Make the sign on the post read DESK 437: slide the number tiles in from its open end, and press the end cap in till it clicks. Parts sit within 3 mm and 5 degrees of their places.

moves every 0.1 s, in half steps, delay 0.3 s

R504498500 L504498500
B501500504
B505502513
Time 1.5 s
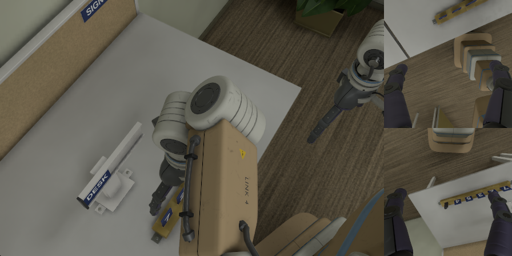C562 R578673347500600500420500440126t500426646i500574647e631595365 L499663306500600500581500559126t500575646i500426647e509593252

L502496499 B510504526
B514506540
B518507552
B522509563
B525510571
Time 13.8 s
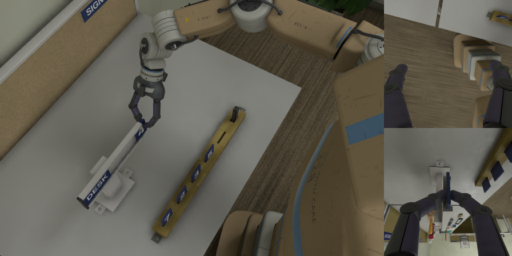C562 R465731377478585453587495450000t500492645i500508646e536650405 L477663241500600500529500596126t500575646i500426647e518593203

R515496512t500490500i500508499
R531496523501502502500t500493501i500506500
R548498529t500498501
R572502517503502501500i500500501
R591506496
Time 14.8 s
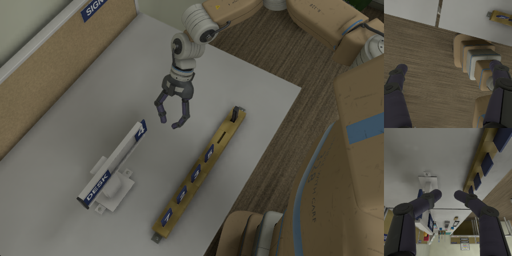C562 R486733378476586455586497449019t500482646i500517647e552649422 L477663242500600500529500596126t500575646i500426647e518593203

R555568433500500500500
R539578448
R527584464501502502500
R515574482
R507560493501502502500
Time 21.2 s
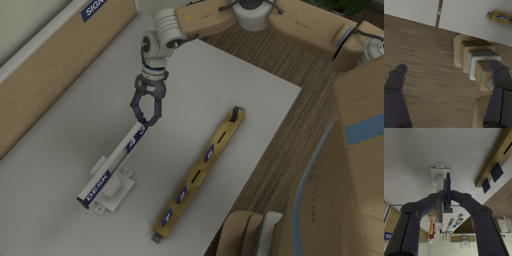C562 R465731378477585453586496450000t500493645i500508646e536650406 L477663241500600500529500596126t500575646i500426647e518593204

R504496500
Rt500522487i500465477
R503496498t500508496i500487494
R502498496t500499500i500501500
Rt500497500i500503500
Rt500495500i500504500
R508496505t500491500i500508499
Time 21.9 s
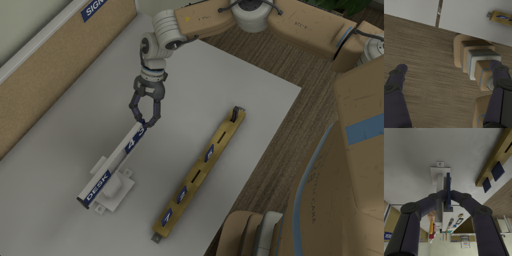C562 R465731378477585453586496450000t500492645i500508647e536650406 L477663241500600500529500596126t500575646i500426647e518593204

R515496512t500490500
R529496524503502501500t500495501i500505500
R545498527e532486541
R564500505
R579502475
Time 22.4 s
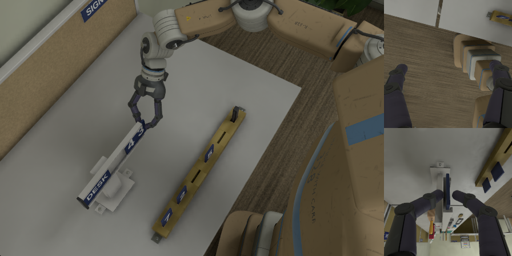C562 R466731378477585453586496450016t500483645i500516646e537650407 L477663241500600500529500596126t500575646i500426647e518593204

R574506441500500500500
R555508414501500502500
R537512400
R525516395500500500500
R517518394500502500500
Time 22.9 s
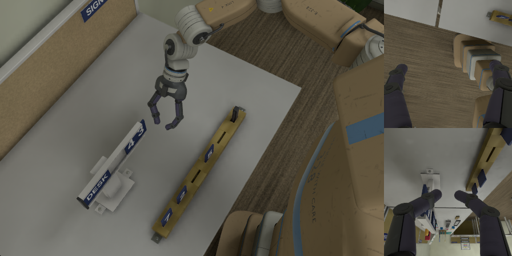C562 R481732376476586455586497449019t500482646i500518647e548648420 L477663242500600500529500596126t500575646i500426647e518593204

R510522393e455518453
R503528397
R498534401501500502500
R494544405
R491554412501502502500
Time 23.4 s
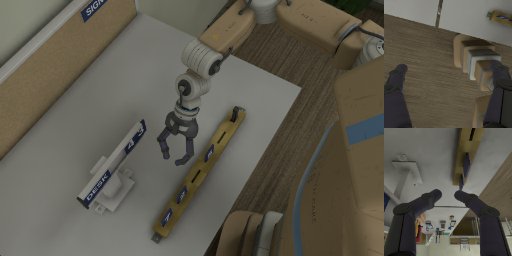C562 R487737350475586456585498448019t500482646i500518647e542652414 L477663241500600500529500596126t500575646i500426647e518593204

R490568431
R494574452501502502500
R497568476
R500556493501502502500
R503538501
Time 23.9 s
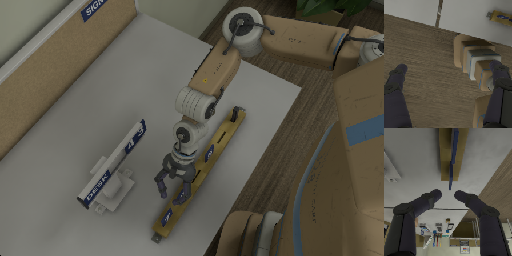C562 R484750327474586457585499447019t500482646i500518647e532663396 L477663241500600500529500596126t500575646i500426647e518593204

R503520501501500502500
R501506502
hold
hold
hold
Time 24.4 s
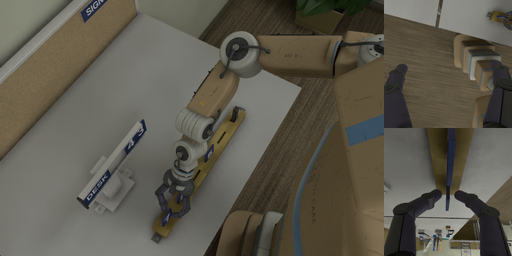C562 R484763323474587458585500447019t500482646i500518647e532672390 L477663241500600500529500596126t500575646i500426647e518593204

hold
hold
R504496502
hold
R502498503
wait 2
R504500500t500506500i500495500
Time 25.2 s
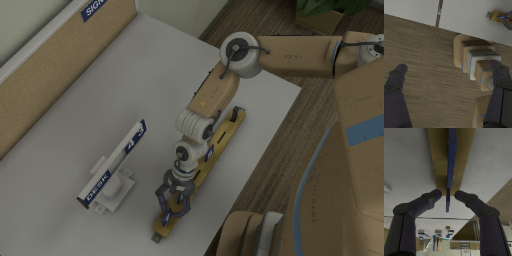C562 R484764324473587458585500447019t500482646i500518647e532672390 L477663241500600500529500596126t500575646i500426647e518593204

R504502500
Rt500506500i500495500
Rt500506500i500495500
Rt500506500i500495500
Rt500506500i500495500
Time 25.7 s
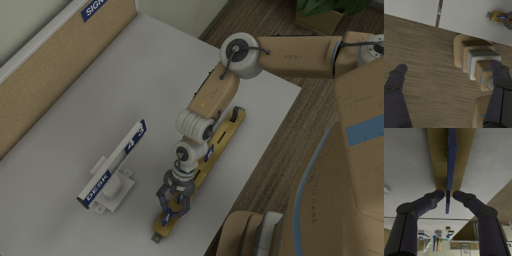C562 R484764324473587458585500447011t500487646i500514647e532673390 L477663241500600500529500596126t500575646i500426647e518593204

Rt500501499i500498499
R503496501t500512494i500481491
R503488501t500523485i500466478
R501478502t500531479i500458468
R502464508
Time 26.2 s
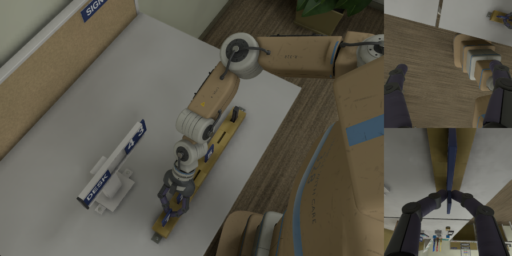C562 R484764324473587458585500447003t500492647i500511647e532673390 L477663241500600500529500596126t500575646i500426647e518593204

R506452517t500529481e501466525
R511440538497500502500e510458548
R515436559494500501500e522452566
R519438580492500502500
R518440594492498502500
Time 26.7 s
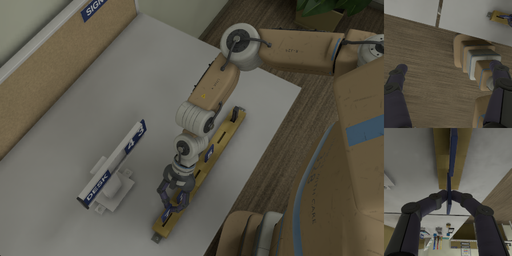C562 R484757326473586458585500447000t500494645i500509646e532669393 L477663241500600500529500596126t500575646i500426647e518593204

R516446603492498502500
R514454604494498501500
R512460608495498503500
R508464608493498504500
R502468607492500502500
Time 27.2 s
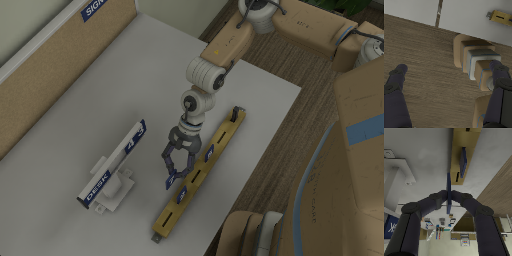C562 R488742348471583452585499447000t500494645i500509646e542658413 L477663241500600500529500596126t500575646i500426647e518593204

R493468610494500501500
R480474606495500503500
R468478597495498503500e499488498
R461484578495500503500e479494489
R456486555495500503500e469502479
